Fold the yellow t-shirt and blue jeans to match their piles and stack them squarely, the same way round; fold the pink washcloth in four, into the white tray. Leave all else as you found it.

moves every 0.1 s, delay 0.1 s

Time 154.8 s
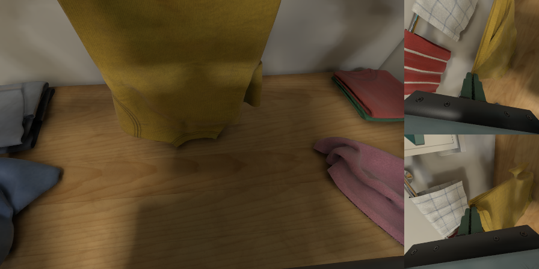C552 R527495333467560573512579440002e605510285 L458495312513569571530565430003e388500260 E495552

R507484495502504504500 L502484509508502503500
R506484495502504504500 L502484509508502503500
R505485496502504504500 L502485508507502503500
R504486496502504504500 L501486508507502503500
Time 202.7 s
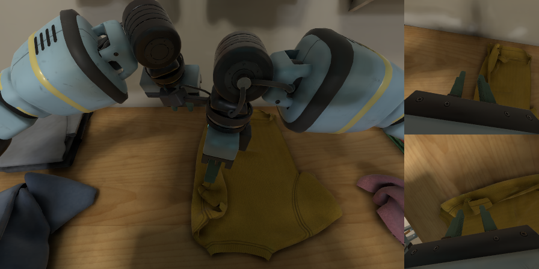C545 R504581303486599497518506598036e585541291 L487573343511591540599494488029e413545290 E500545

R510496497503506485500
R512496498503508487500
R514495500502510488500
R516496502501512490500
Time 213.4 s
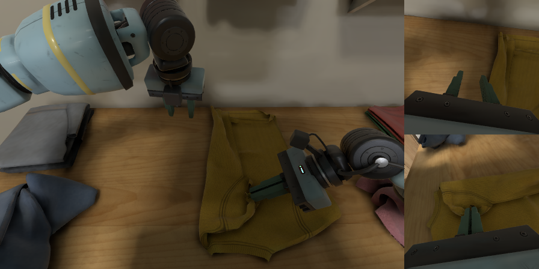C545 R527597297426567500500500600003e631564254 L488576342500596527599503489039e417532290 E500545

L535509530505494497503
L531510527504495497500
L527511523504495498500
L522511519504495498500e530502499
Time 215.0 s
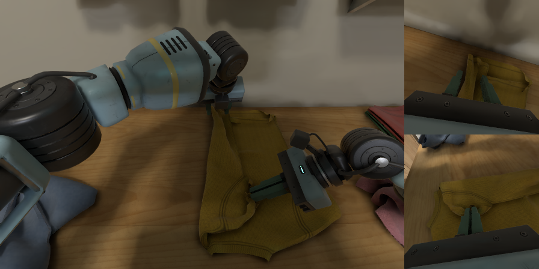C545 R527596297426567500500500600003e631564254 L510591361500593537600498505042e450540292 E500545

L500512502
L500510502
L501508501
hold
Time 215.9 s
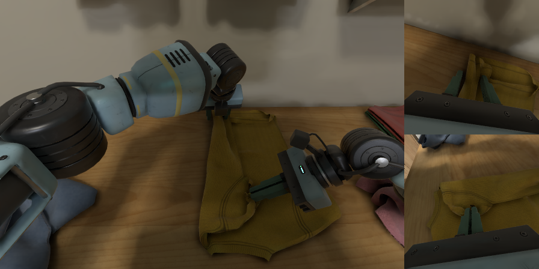C545 R527596297426567500500500600003e631564254 L510597362500593537600498505035e451544292 E500545

hold
hold
L500500500500500500490
hold
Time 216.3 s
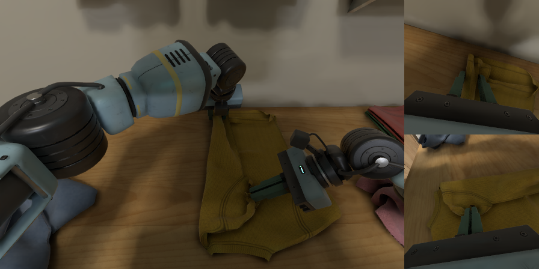C545 R527596297426567500500500600003e631564254 L510597362500593537600498505024e451544292 E500545

hold
hold
L500500500500500500490
hold
L500500500500500500497
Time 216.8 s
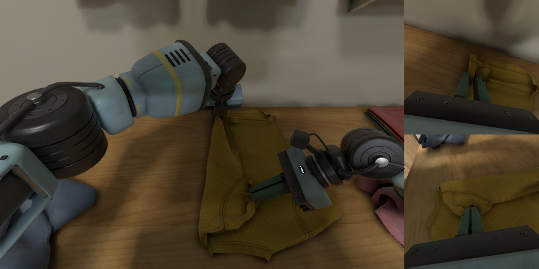C545 R527596297426567500500500600003e631564254 L510597362500593537600498505011e451544292 E500545

hold
L500500500500500500495
hold
hold
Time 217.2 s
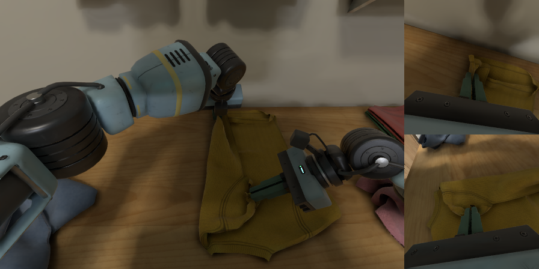C545 R527596297426567500500500600003e631564254 L510596362500593537600498505004e451544292 E500545

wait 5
R496495499500500499500 L498500500500500498500
R492489499500500497500 L496498500500501496500
R489486499500500496500 L495497501500501494500
R488485499500500495500 L495498501500501494500
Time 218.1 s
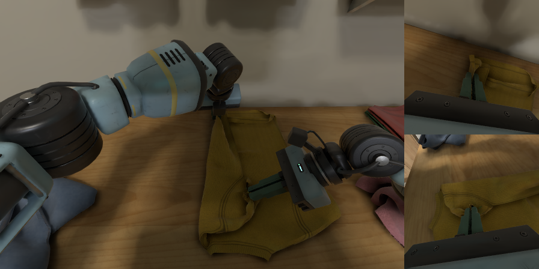C545 R525594297427569500500500600003e629563256 L509596362503593537600495504004e448544292 E500545

R488484500500500495500 L495498500500501493500
R487484500500500495500 L494497500500501493500
R486485499500500495500 L493498500500502492500
R485486499500499495500e484488521 L494499500500502491500
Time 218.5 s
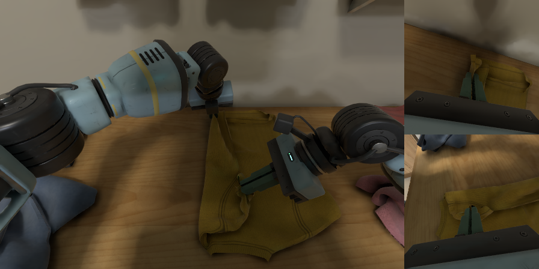C545 R520587297433574500500500600003e624560264 L507595362513592537599485503004e440545293 E500545

R484486499500500495500 L494499500500502491500e478503500
R482486499500500496500 L493498500500502490500
R482487499500500497500 L492499501500502488500
R483489499500500497500 L492501501499502487500
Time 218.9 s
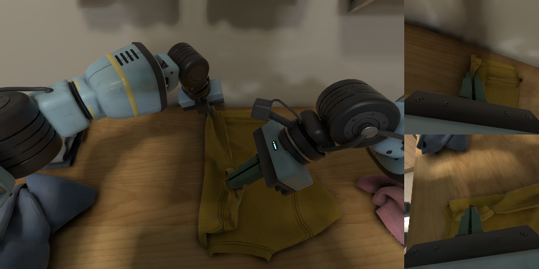C545 R512581296438578500500500600003e617555272 L504594362526589537596472500004e430547292 E500545

R486492499500500496500 L493503500499503487500
R491495499500500497500 L494503500499503487500
R499500500500500502500 L494503501499503487500
R506505501500500506500 L496502500499503487500
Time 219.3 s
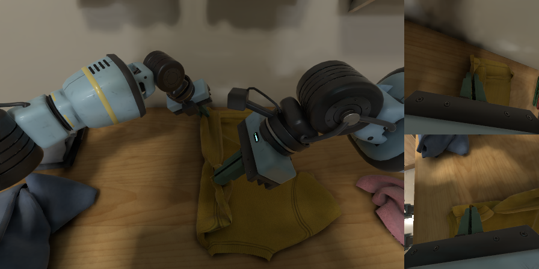C545 R506577296442581500500500600003e610552278 L501595362545583534589454497004e420553290 E500545

R513509501500500508500 L498502500499502490500
R516513501500500508500 L499501500500501494500
R516515501500500507500 L499501500500500496500
R515515501500500507500 L499502500500500496500
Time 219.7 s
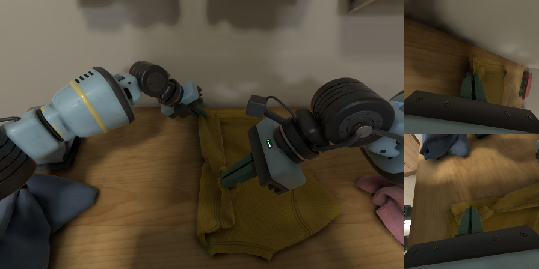C545 R511581296434575500500500600003e618557271 L500596362557576532581441495004e416559288 E500545

R513515501500500506500 L499502501500501496500
R511515501500500506500 L500501500500501497500
R509515501499500505500 L500501500500500497500
R509515500500500504500 L500500500500500497500
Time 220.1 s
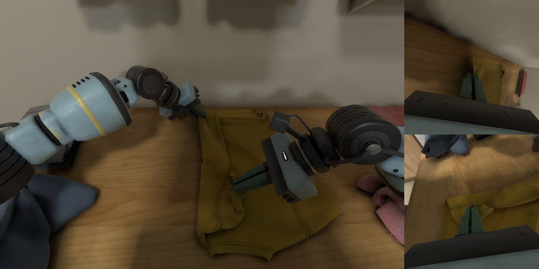C545 R517587296427568500500499600003e625562263 L500597362561573531577437494004e414561287 E500545

R507514500500500504500 L499500500
R507513501500500504500 L500500500501501498500
R506512501500500503500 L500501500501501497500
R505511501500500503500
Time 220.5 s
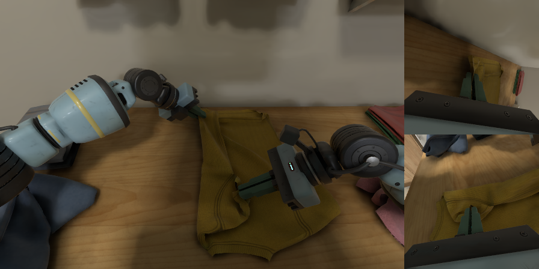C545 R520594297423564500500500600003e628566257 L500597362564570531575434493004e413562287 E500545

R503507500
hold
hold
hold
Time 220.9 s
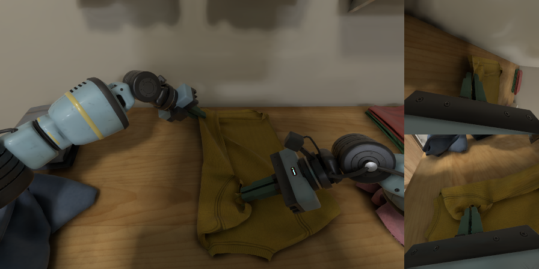C545 R522596297421561500500500600003e629567255 L500597362565569531574433493004e413563287 E500545

R500501500500500499517 L500500500500500500513
hold
hold
hold
hold
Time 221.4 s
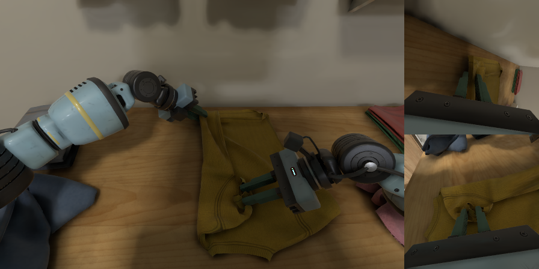C545 R522597297421562500500500600020e629567255 L500597362565569531574433493017e413563287 E500545

R501498500 L499498500
R503494500 L496495500
R506491500e505492497 L494492499
R508490499500500501503e506491495 L493491497
R509489500500500501503 L493490496
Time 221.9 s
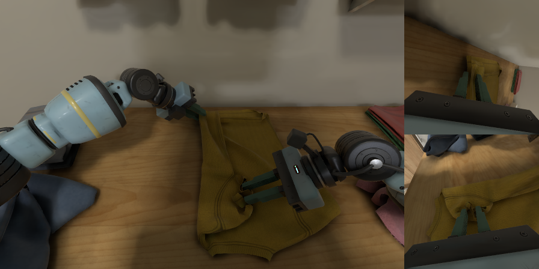C545 R523594297422562500500499600020e630565254 L498595362565569531574433493017e412562286 E500545

R510487500 L492489495
R510488500502498498500 L492490495
R509491501505496495500 L494492495499500502503e493492499
R508492502507494494500 L494493496499500503500e495489501
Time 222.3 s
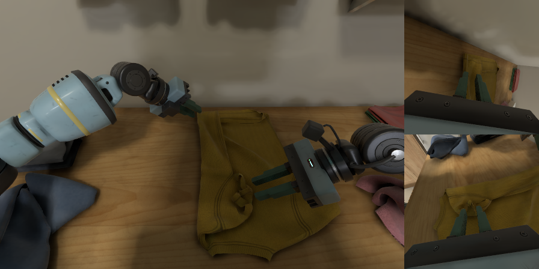C545 R527589297422562500499498600023e632562252 L495591360565569531574433493017e408561285 E500545

R509492503507494493500 L494493496499500503500
R510491505508494493500 L494492495499500504500
R511490507509492492500 L493491493499501505500
R513490508510492491500 L492490492499501505500
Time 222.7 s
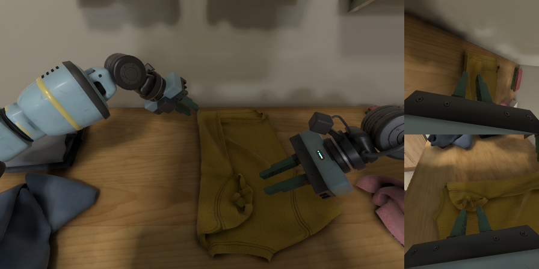C545 R531586298428570501489488599023e632559253 L492587358562573530577437494020e405557285 E500545

R513490508510492491500 L491490492498500506503
R512490509510492491500 L492490491498500506500
R512490512510492491503 L492490490499501506500
R512490513510492491500 L491491489499501506500
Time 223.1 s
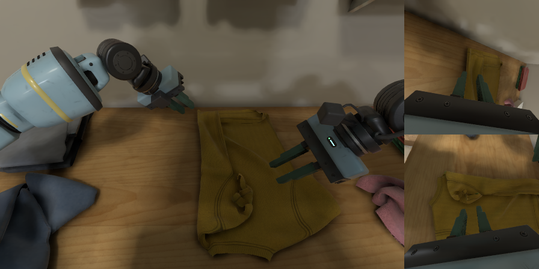C545 R537581302438578504475475593023e631555256 L489583354555578528583444495023e403552285 E500545

R512491513510491491500 L491490489499500506500
R511493513511491491500 L492491488498500506500
R508494514511492491500 L493492487498501506503
R506496514510492491500 L494493487498501506500
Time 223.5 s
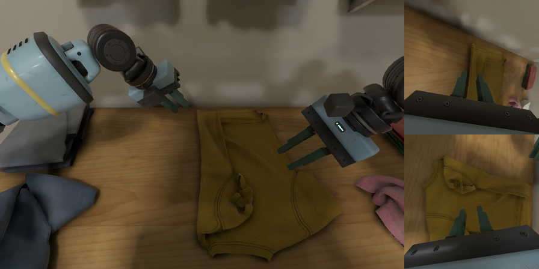C545 R542577308448585509459466584026e630552259 L485579349548584527587451495023e401547285 E500545

R505496514510491491500 L494493487499500506500
R504497514509491491500 L496495487498500506500
R502499514508491491500 L498497487498501506500
R500500514507490491500 L500498487498501506500
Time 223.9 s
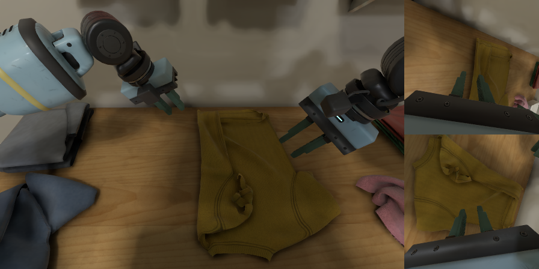C545 R544575314459590516443461572026e627550264 L482576343540588524591459496026e400544284 E500545

R499500515506490491500e489493513 L500499487497500506500e502490501
R499500515506490491500 L500499486497500506500
R499500516506490491500 L501500485496500505500
R499501516505491491500 L502501485496500505500
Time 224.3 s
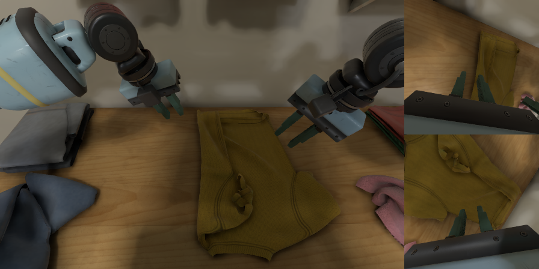C545 R544575321468593520428463558026e622548269 L482575338532592521595468497026e401540285 E500545

R499500517506491491500 L503500486496500506500
R498500516506491491500 L503500485496500506500
R497500516505491492500 L504500485497501505500
R497500517505491492500 L504500485497501505500
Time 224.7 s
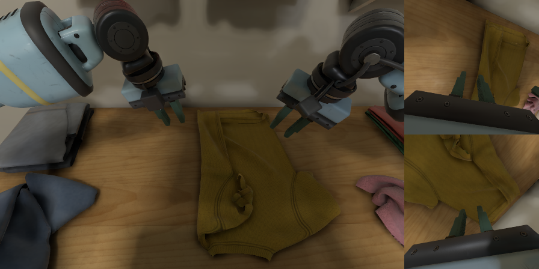C545 R543576328478595524416469544026e616546274 L483575331524596515597476499026e403538286 E500545

R497501517506491492500 L504500485496500505500
R497500517506491492500 L504500485496500505500
R497500517505492493500 L505500485497500505500
R495501517504493493500 L505500485497500505500
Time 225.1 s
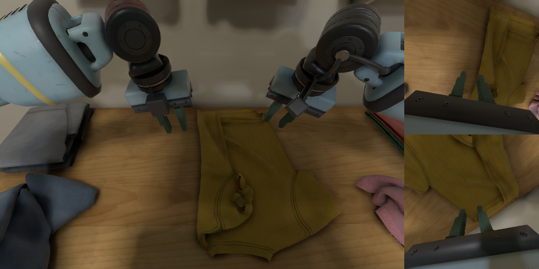C545 R542576335486595529407477530026e611545279 L485575325517598510599483499026e406536287 E500545

R495501516505493493500 L506500485497500505500e508491502
R495500515505492493500 L506500486497500504500e508492502
R495500515504493494500 L506499486497500504500e510497503
R495501515504494494500 L505500487498500504500e510498503
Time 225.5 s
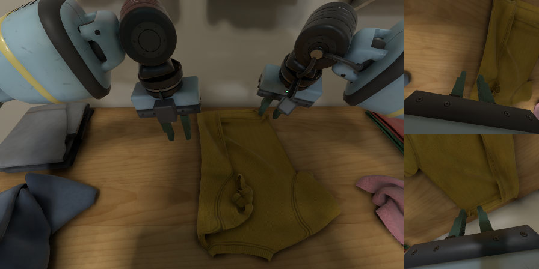C545 R540576342493594534402486517026e606543282 L487575318510599506599490500026e410533288 E500545

R494501515504493494503 L506500487498500504500e509495502
R493500518505492493500 L507500485497500505500e513495503
R491501520505491492500 L509500482496500505500
R493502515504494494500 L507501486497500504500
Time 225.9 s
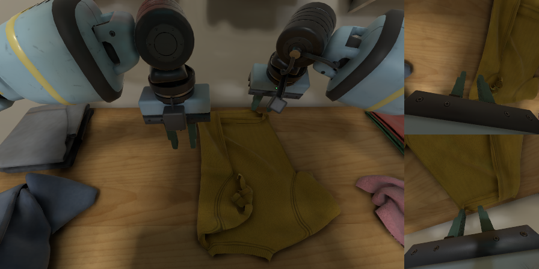C545 R537576350498592539400495506029e600542285 L490575312503600502600497500026e415532289 E500545

R497500507
R499500501 L501500499
hold
hold
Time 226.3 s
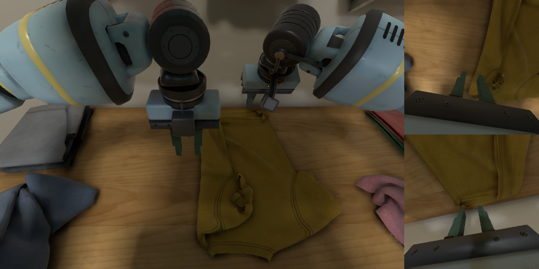C545 R535576353500591542400500500029e597541287 L492575308500600500600500500026e417531290 E500545

hold
B500499500
B500496500
B500490500
B500484499
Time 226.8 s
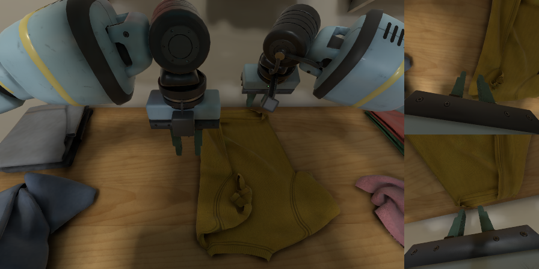C545 R536576353500591542400500500029e597541287 L492575308500600500600500500026e417531290 E500545

B500478499
R501500500500499500500 B500473499
B500470500
B500468499
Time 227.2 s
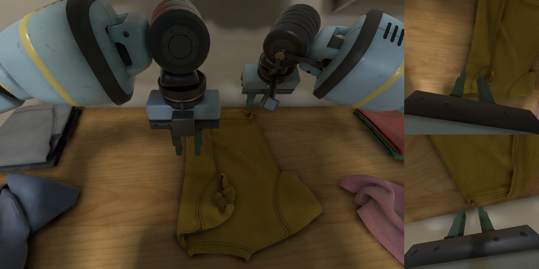C545 R535576353500591542400500500029e595541287 L492575308500600500600500500026e416531290 E500545

B500466499
B500465499
B500466499
B500468499
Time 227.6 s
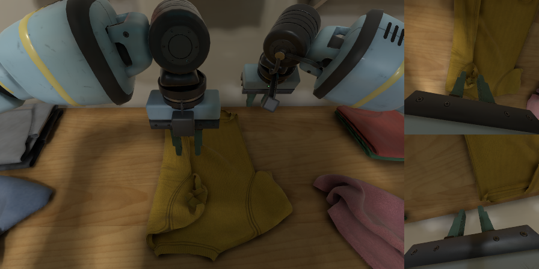C545 R535576353500591542400500500029e595541287 L492575308500600500600500500026e415531290 E500545

B500472499
B500475500
B500480500
B500486500
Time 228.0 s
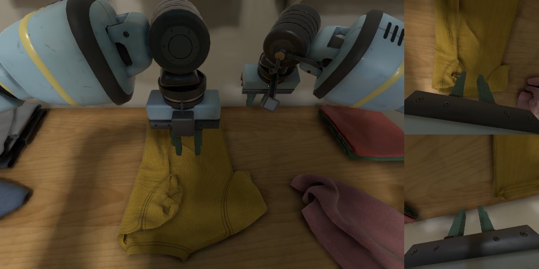C545 R535576353500591542400500500029e595541287 L492575308500600500600500500026e416531290 E500545

B500492499
hold
hold
hold
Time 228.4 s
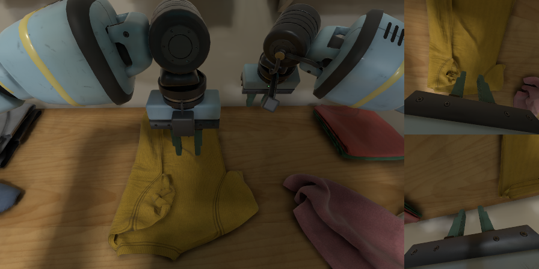C545 R535576353500591542400500499029e597541287 L492575308500600500600500500026e417531290 E500545

hold
hold
R497504500 L504504495501500500503
R494508500499500500500 L507508490
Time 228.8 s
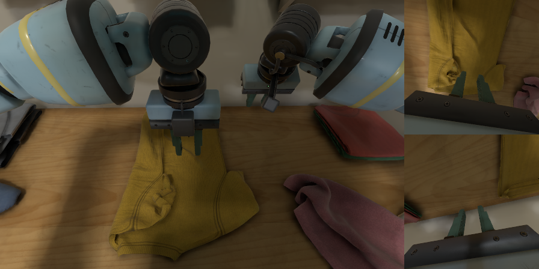C545 R535577353500591543400500500029e597541287 L492575308500600500600500500027e417531290 E500545

R491512500 L510511488501500500500
R489513500499500500500 L512512487502500500500
R487513500499500500500 L514513486503500500500
R486513500499500500500 L516513486503500500500
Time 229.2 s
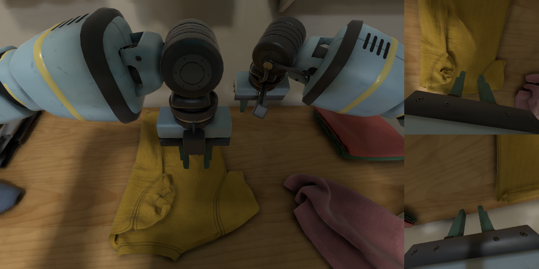C545 R531582353500591541400500500029e594543288 L497580303500600503600500500029e420533291 E500545

R484513500499500500500 L518513488502500500500
R482513501498500500500 L520513490502500500500
R480512502498500500500 L521512492
R478511502497500500500 L522512494501499500503
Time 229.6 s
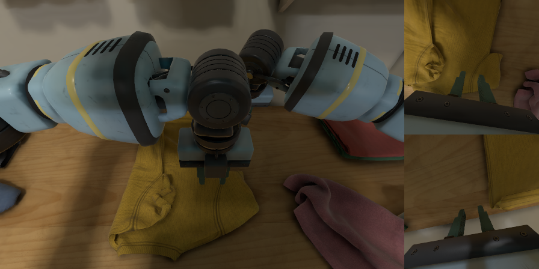C545 R524587354500592539400500500029e588545290 L505586298499600506600501500029e427535292 E500545

R478510503497500500500 L523511496
R478509503497500500500 L523510496
R478507503497500500500 L522509497e521503500
R478506504497500500500 L521508498e521500499
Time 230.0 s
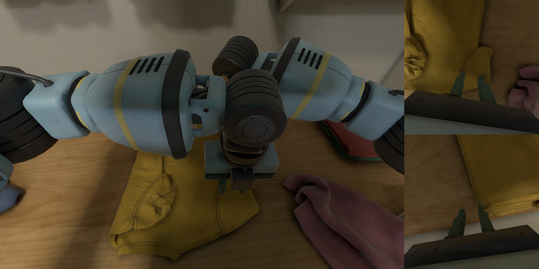C545 R514592355500594534400501500029e578547293 L515590296499600507600501501029e437538293 E500545

R481505504498500501500 L519506499
R484504503498500501500 L516505499
R491503502499500500500 L509503499
hold
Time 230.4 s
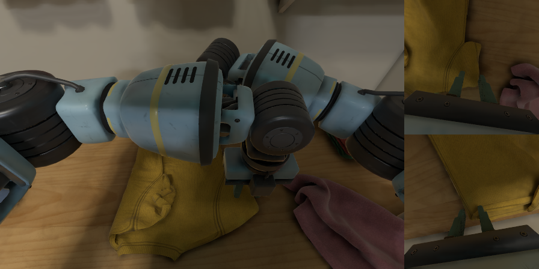C545 R506594356500595531400500500029e568547294 L522593295499600507600501501032e445539292 E500545

hold
hold
R500502500 L500503501
R500505500 L500506501
R500507500 L499508500
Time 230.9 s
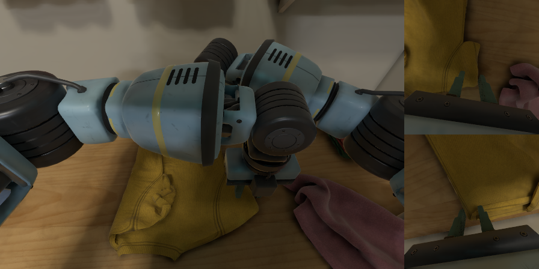C545 R506594357500595531400500500029e567548294 L523594295499600507600500501032e445539292 E500545

R500508500 L499509500
R500508500 L499510500
R500508500 L499509500
R500507500 L499508500
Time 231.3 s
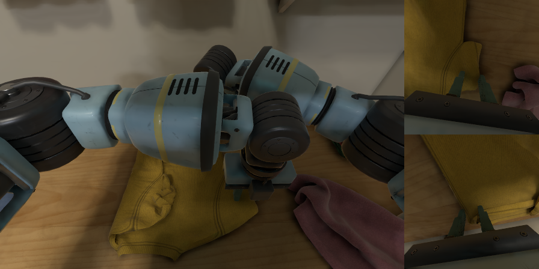C545 R506598357500595531400500500029e567549294 L522598295499600507600500501032e445541292 E500545

R500506500 L499506500
R500503500500500500497 L499504500
hold
hold
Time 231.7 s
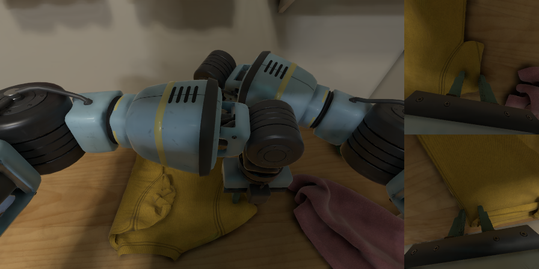C545 R506600357500595531400500500026e567550294 L522600295500600507600500501032e445543293 E500545

L500500500
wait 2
R499502500500500500497 L498500500500500500494
R497502500500500500492 L497500500500500500490
R496502500 L496501501
R497502500500500500495 L496501500500500500493
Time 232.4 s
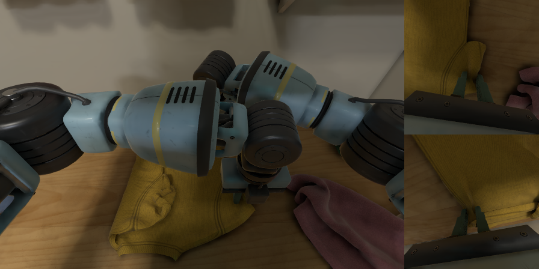C545 R505600357500595532400500500018e567550294 L521600295500600507600500501022e444543293 E500545

R497502501 L497501500
R497502501499500500496 L497500500499500500495
R497502500 L497501500
R497502500500500500497 L497501500500500500496
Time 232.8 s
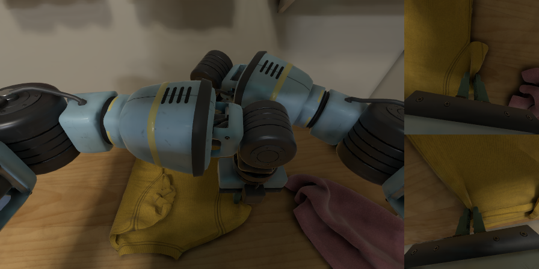C545 R504600357500595531400500500009e565550294 L520600295500600507600500501011e442543293 E500545

L497501501
R498502500500500500504
L499501500
R499502500500500500497
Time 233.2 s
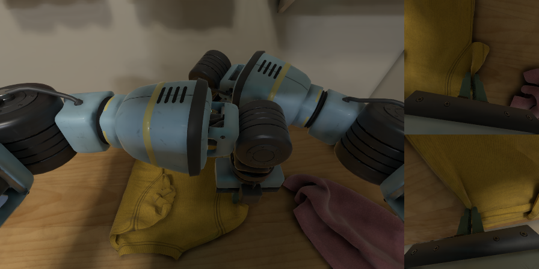C545 R503600357500595531400500500005e565550294 L519600295500600507600500501006e441543293 E500545

L499501500500500500496
hold
hold
hold
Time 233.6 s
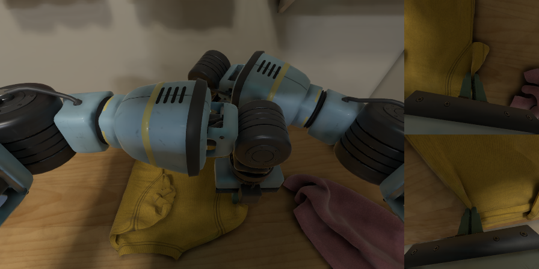C545 R503600357500595531400500500003e565550294 L518600295500600507600500501005e441543293 E500545

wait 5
R500500500 L500497500
R499498500 L499492500500500499500
R499495500 L498487500500501498500
R498494500 L496486501500501497500
R497493500 L494486500500500497500e488491500
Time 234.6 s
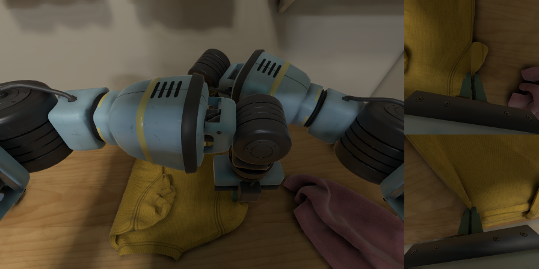C545 R503599357500595531400500500003e564550294 L518597295501600507600499501005e440542293 E500545

R497493500 L492485500500500497500
R496493500 L490486500500500496500
R496495500 L488487500500500495500
R494495501 L484487500500500493500
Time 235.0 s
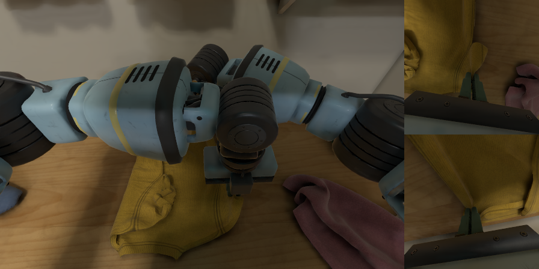C545 R501597357500595531400500500003e563548294 L515592295506600507600494500005e434539293 E500545

R492495500501500500500 L479487500500500491500
R490495500 L474488500500500490500
R490496500 L472491500500501490500
R490498500501500500500 L472495501500501489500
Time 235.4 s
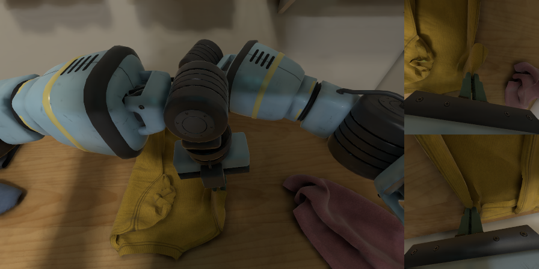C545 R498594357500595532400500500003e560547294 L506586295519598507598481500005e418540291 E500545

R489499500501500499500 L473499501500500489500
R489501501501500498500 L473505500500500488500e455514480
R490503501501500498500 L473509500500501488500
R491504500 L475510500500501488500
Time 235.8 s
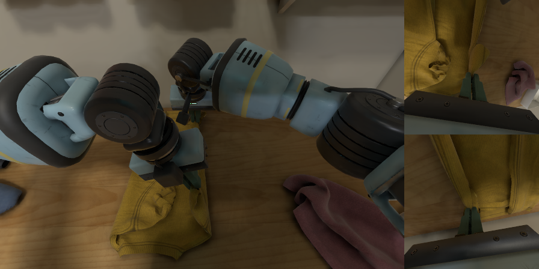C545 R494593357501594533400501500003e555546294 L494585295535593507594465500005e398545283 E500545

R492503500501500499500 L480510501500500488500
R494505500501501498500 L484511501500500490500
R495505501501501498500 L488510500500500491500
R497504500501500498500 L491509500500500493500
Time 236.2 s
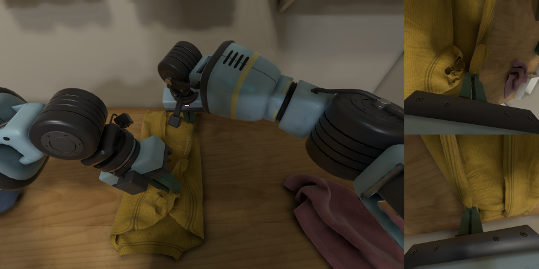C545 R490595357504594534400504501003e550546293 L484589295551586507586449499005e382553272 E500545

R498504500501500499500 L492509500500500494500
R498504500501500499500 L494509500500500494500
R498503500 L496508500500500495500
R499502500
